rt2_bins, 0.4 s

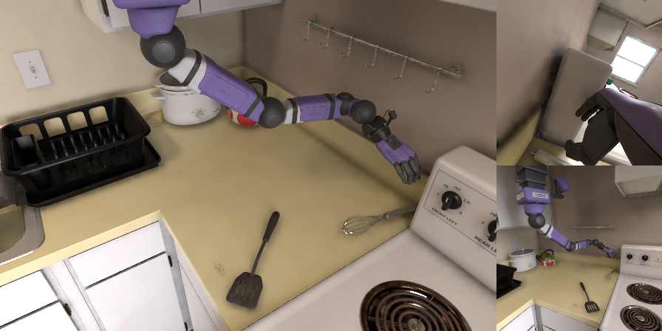R 676 -221 172, 36 -20 -91, 16 -95 27, 45, tips 15 17 122, 21 78 123, 4 78 123, -12 78 120, -27 80 107. Base. Camera 10 -922 850, 18 77 -61, 97 -23 -1

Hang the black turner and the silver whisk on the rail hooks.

0 128 128 99 128 128 128 131 128 128 128 128 128 128 128 128 128 128 128 128 128 128 128 128 128 128
